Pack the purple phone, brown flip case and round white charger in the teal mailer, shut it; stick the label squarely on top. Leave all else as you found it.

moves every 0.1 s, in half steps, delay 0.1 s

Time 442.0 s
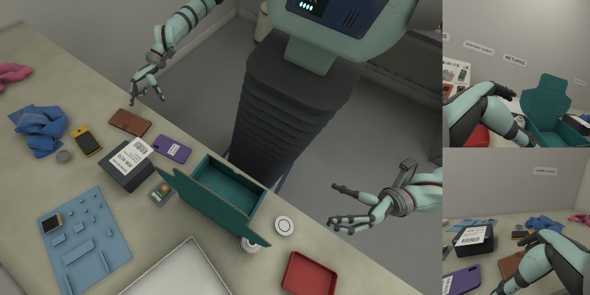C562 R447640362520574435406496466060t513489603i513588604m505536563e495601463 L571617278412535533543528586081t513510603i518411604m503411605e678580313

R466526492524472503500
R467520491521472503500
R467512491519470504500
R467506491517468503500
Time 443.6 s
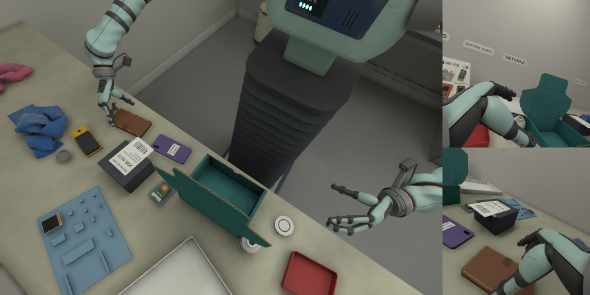C562 R428649356540590481457500410060t513489603i513588604m505536563e458584441 L570618278412535533543528586081t513510603i518411604m503411605e678580313

R504504502500500500500
R503498501
hold
hold
hold
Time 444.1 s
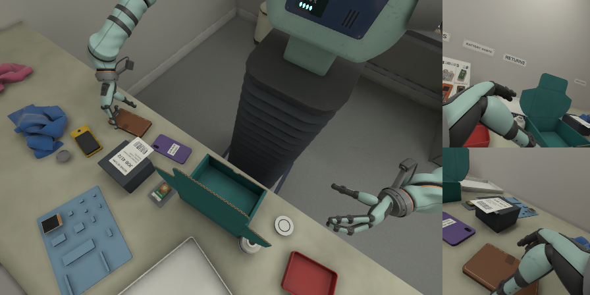C562 R428650356540590481457500410060t513489603i513588604m505536563e458584441 L571618278412535533543528586081t513510603i518411604m503411605e678580313

R501496502
R501494502
R501494502
hold
R501496502
hold
R501504502
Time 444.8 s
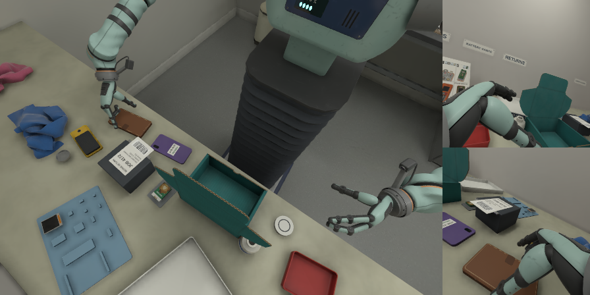C562 R428650356540590481457500410060t513489603i513588604m505536563e458584441 L571618278412535533543528586081t513510603i518411604m503411605e678580313

R504518502
R507528503
R508530504
R507524503
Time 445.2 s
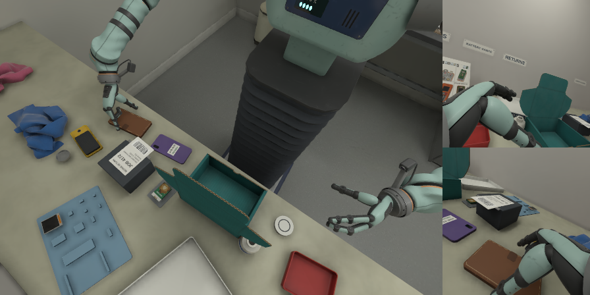C562 R429655357540590481457500410060t513489603i513588604m505536563e460588440 L571618278412535533543528586081t513510603i518411604m503411605e678580313

R504510502
hold
hold
Rt500505501i500495501
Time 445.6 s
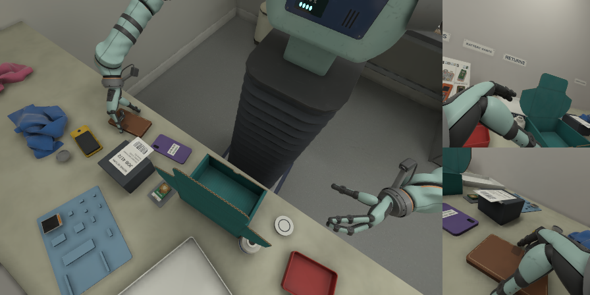C562 R429658357540590481457500410060t513489603i513588604m505536563e460589440 L571618278412535533543528586081t513510603i518411604m503411605e678580313

Rt500510501i500489501
Rt500508501i500489501
Rt500506500i500502499
Rt500502501i500503500
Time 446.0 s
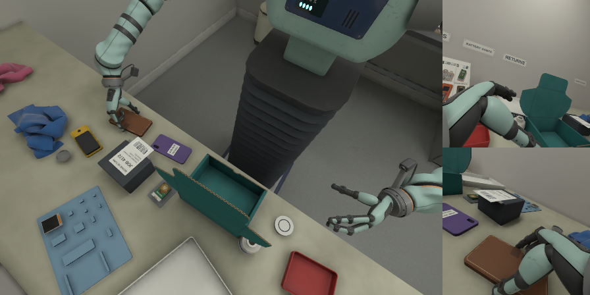C562 R429658357540590481457500410047t513497604i513578606m505536563e460589440 L571618278412535533543528586081t513510603i518411604m503411605e678580313

Rt500505501i500497501m500500499
Rt500511501i500488501m500500497
Rt500512501i500488501
R501490502t500511500m500500497
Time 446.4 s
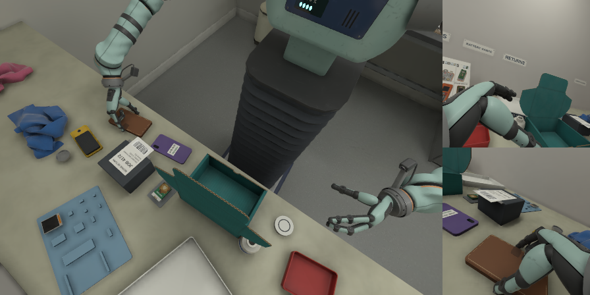C562 R429658357540590481457500410045t513500605i513579606m505537561e460589440 L571618278412535533543528586081t513510603i518411604m503411605e678580313

R501472502m500500497
R500456500
R501448502m500500497
R503448501
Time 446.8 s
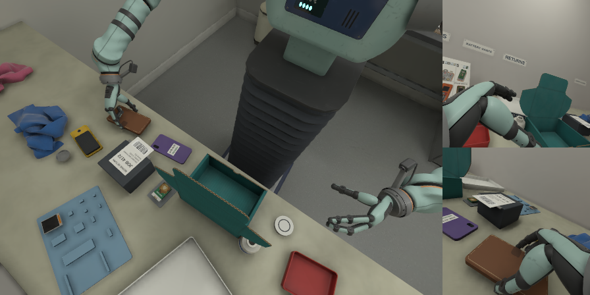C562 R429651357540590481457500410045t512500605i513579606m505537557e458584443 L570618278412535533543528586081t513510603i518411604m503411605e678580313

R503458501
R501470502t501511501m500500498
hold
hold
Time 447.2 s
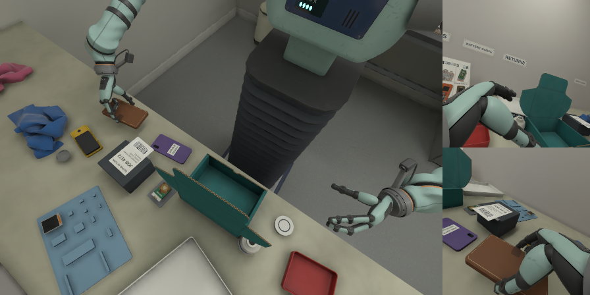C562 R429644357539590481457500410045t512500605i513579606m505537555e457579444 L571618278412535533543528586081t513510603i518411604m503411605e678580313

Rm500501498
hold
R512490497
R534478489500502500500
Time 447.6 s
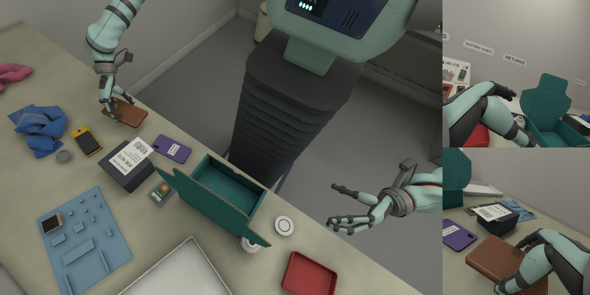C562 R430643357540590481457500410045t512500605i513579606m505538553e457579445 L570618278412535533543528586081t513510603i518411604m503411605e678580313

R557466481500504500500
R579456473500504500500
R589454464500504500500
R593460452499504498500
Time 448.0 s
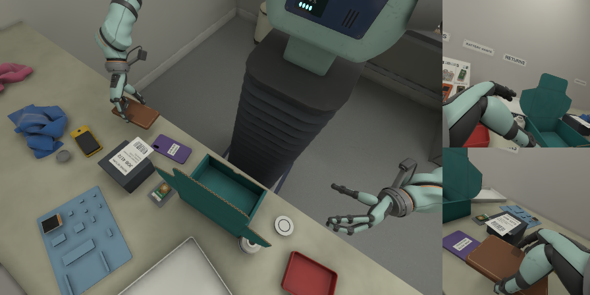C562 R446636351538590480454500411045t513501605i513579606m505538553e454570447 L571617278412535533543528586081t513510603i518411604m503411605e678580313

R589468440499504498500
R584478431501504497500
R581482426500504500500
R581482426500504500500
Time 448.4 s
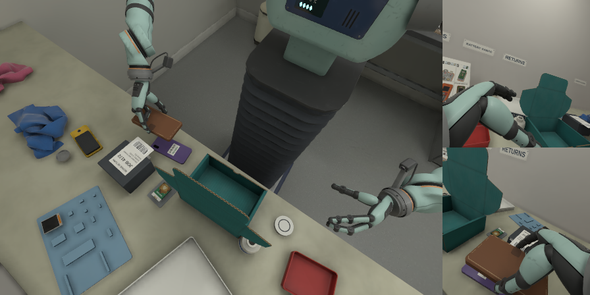C562 R465631336538590479452500412045t513501605i513579606m505538553e454580438 L571618278412535533543528586081t513510603i518411604m503411605e678580313

R581482426
R581484426499502498500
R581486426497504499500
R582488428
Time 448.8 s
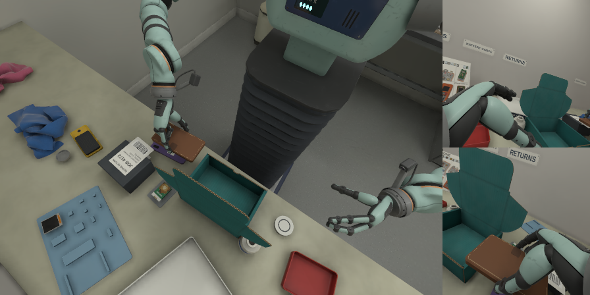C562 R482628319538590478450500414045t513501605i513579606m505538553e459594421 L571618278412535533543528586081t513510603i518411604m503411605e678580313

R582494432500502500500
R584506436
R584520438
R574538438
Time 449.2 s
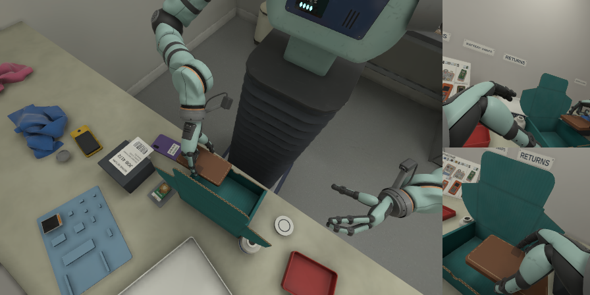C562 R501630304538590478449501414045t513501605i513579606m505538553e469604402 L571618278412535533543528586081t513510603i518411604m503411605e678580313

R556558443
R536574454
R519576470
R504570488
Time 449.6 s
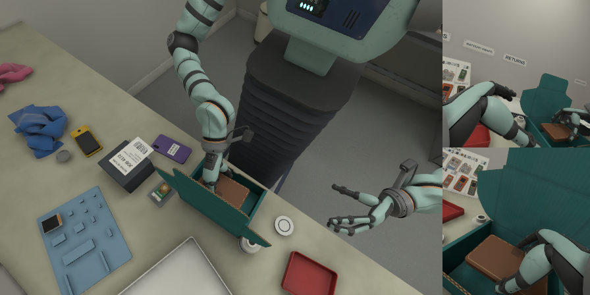C562 R510645292538590478449501414045t513501605i513579606m505538553e479609392 L571618278412535533543528586081t513510603i518411604m503411605e678580313

R497558499
R496542505
R498526504t500506501i500495501
R498510504t500501500i500499500
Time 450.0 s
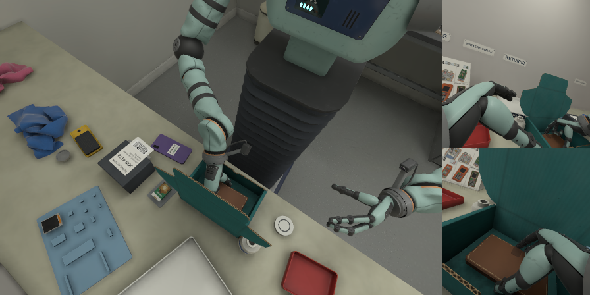C562 R510656292538590478449500414045t513500605i512579606m505538553e482611393 L571618278412535533543528586081t513510603i518411604m503411605e678580313

R498498504500502500500t500499500i500501500
Rt500498500i500501500
Rt500498500i500502500
Rt500497500i500502500
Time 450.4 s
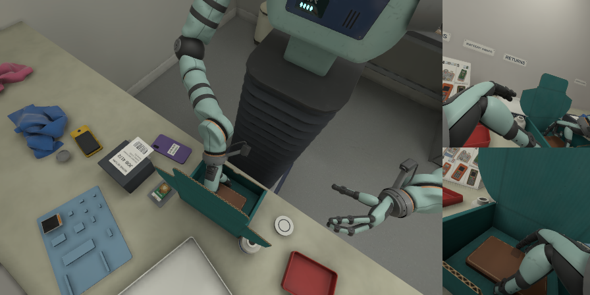C562 R510656292538590478448500414049t512498605i512581606m505538553e482611393 L571618278412535533543528586081t513510603i518411604m503411605e678580313

Rt500495500i500503500m500499502
Ri500503499m500499506
Rt500497499m500499507
Ri500503499m500500506
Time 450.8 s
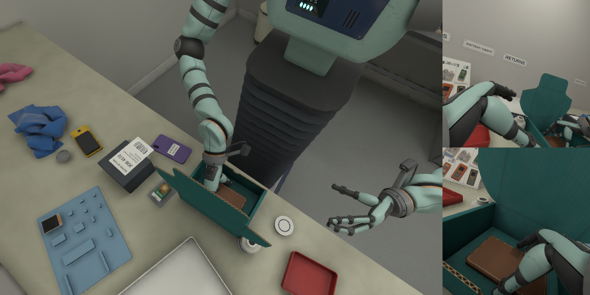C562 R510656292538590478448500414053t512494604i512582606m505536558e482611393 L571618278412535533543528586081t513510603i518411604m503411605e678580313

Rm500500504
hold
hold
Rm500500501
hold
R499498503
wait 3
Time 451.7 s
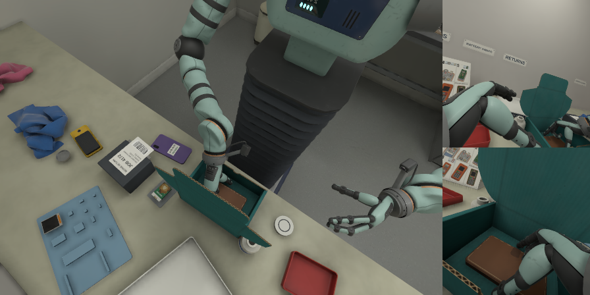C562 R510656292538590478448500414055t512493604i512584605m505536562e482611393 L571618278412535533543528586081t513510603i518411604m503411605e678580313

Li499500500m500504500
Li498500500m500524497
Li496500500m501545480
Li496500500m501545466
Lm501527462
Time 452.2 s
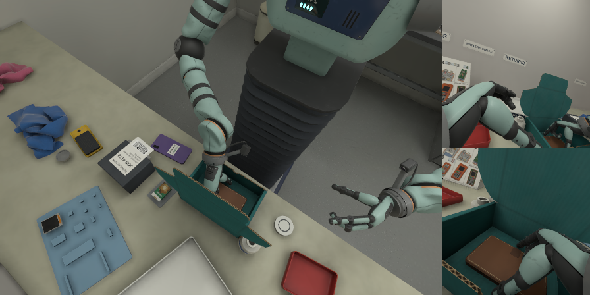C562 R510656292538590478448500414055t512493604i512584605m505536562e482611393 L571618278412535533543528586065t513510603i514411604m504454587e678580313

Lm500508478
Lm501502490
Lm501501496
R499494503 Lt500498501i500502501
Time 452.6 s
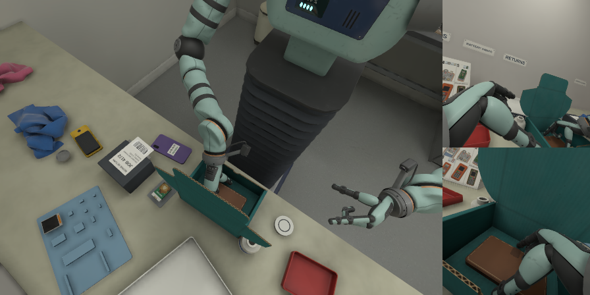C562 R510656292538590478448500414055t512493604i512584605m505536562e482611393 L571618278412535533543528586060t513511603i513412604m505463564e678580313

R498476504e488494501 L497504502501494494500t500495501i500505501
R498452504498500501500e483490500 L491512501504488488500
R497430507e481488501 L487518499505482482500t500495501i500505500
R495418511e479486502 L484522498505476479500
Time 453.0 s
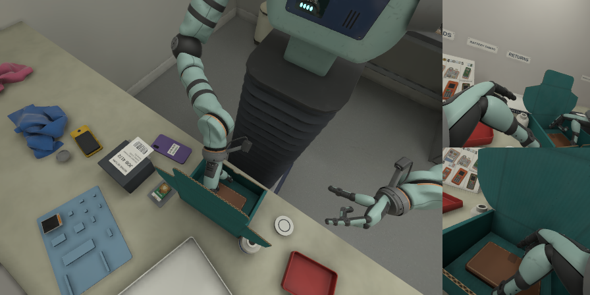C562 R509647293537590477448500414055t512493604i512584605m505536562e479610393 L569621277413541527538523590053t513506604i513418605m506464562e677585317

R495428511e482488498 L482524498506474477500t500497500
R493448512t500502501i500501500 L482526498508474476500t500498500
R467464527503498508500 L483528497509474474500t500495501i500507501
R440472548504494517500 L483528497506474474500t500502499i500499500
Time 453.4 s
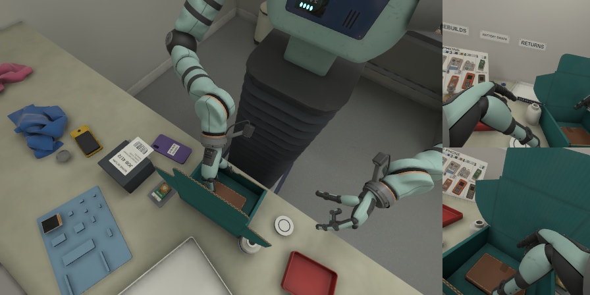C562 R506635296535591478449499414054t512493604i512584605m505536562e474607395 L566628276417555513523511597046t513501606i513421605m506464562e671598327

R428474561505494521500t501501500 L482526498506472474500t500502500i500501501
R428474565507494522500 L482526498508472476500t500501499i500496499
R433474569509494520500 L481528496506474474500i500498500
R437474571511496519500e452454554 L481530496506476474500
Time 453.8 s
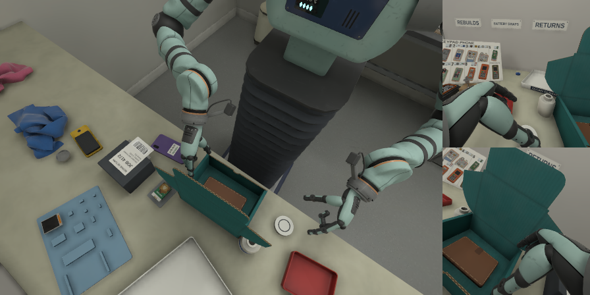C562 R490630310521596484453495412053t513495605i512585605m505536562e464600406 L562635274428569501504503600048t513502605i513420605m506464562e658612335

R441474574513498520500 L478542496505480479500
R442472575515498519500 L476558497504486488500e447526511
R449472578516500516500 L480556499501494494500
R455476576515500514500 L486542500
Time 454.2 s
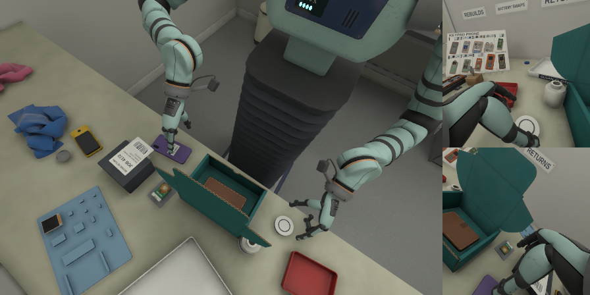C562 R477624327508600494455498411053t513494604i512585605m505536562e455589419 L557647273436576496493500600048t513502604i513419606m506464562e647618338

R471512551509500510500 L493522500
R491556518
R499578503
R501580497 L503498501
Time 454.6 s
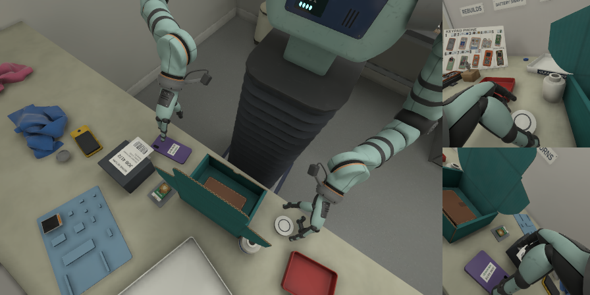C562 R473634333503600498455500411053t513494604i512585605m505536562e457590425 L556650273436576496493500600048t513502604i513419606m506464562e645618338

R499574496
R497564495
R497550495
R498534497
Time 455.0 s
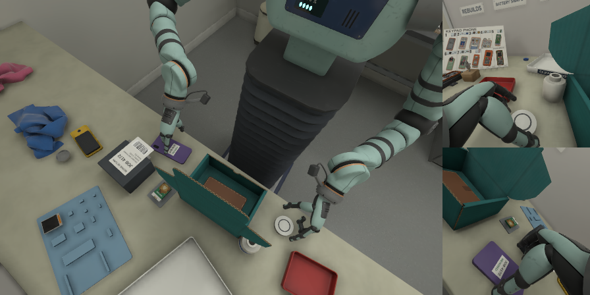C562 R472649332503600498455500411053t513494604i512585605m505536562e461596425 L556650273436576496493500600048t513502604i513419606m506464562e645618338

R499516498
hold
hold
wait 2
L501496502
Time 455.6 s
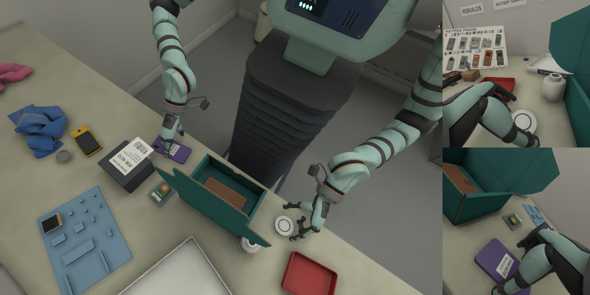C562 R472651332503600498455499411053t513494604i512585605m505536562e462597425 L556650273436576496493500600048t513502604i513419606m506464562e645618338

R503496501 L501494502
hold
L503496501
hold
hold
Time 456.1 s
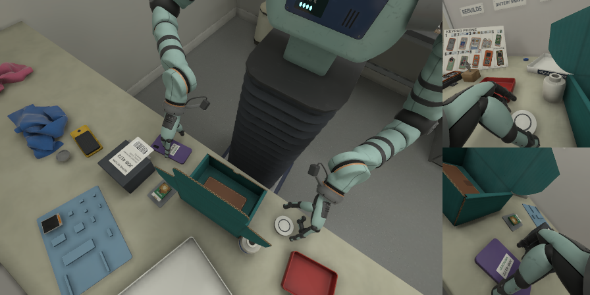C562 R472651331503600498455499411053t513494604i512585605m505536562e462597425 L556650273436576496493500600048t513502604i513419606m506464562e646618338

R502512499 L500508500
R500528500502502499500 L500520500
R491526504 L500524500
R483516504 L500524500
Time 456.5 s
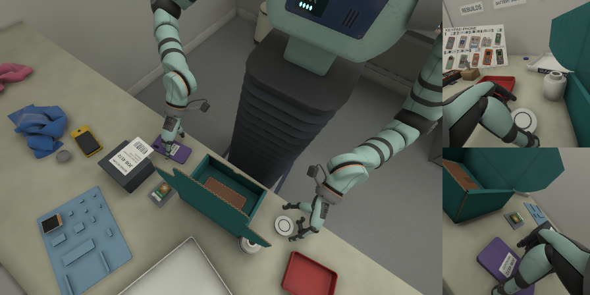C562 R471656331504600499454500411053t513494604i512585605m505536562e463599424 L556653273436576496493500600048t513502604i513419606m506464562e645618339

R483512504 L499522498500498500500
R488510503 L499518498
Re494496499 L500510500
R498500501
